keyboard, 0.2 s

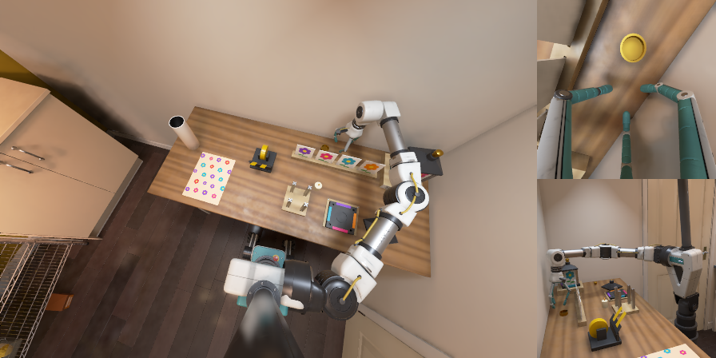R 402 861 532, 2 100 9, 27 -9 96, 61, tips 0 -37 199, 32 18 200, -32 18 200. Base. Camera 1745, 0 93 36, 100 1 0

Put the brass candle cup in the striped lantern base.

> a12 r12 s1 k1 e6
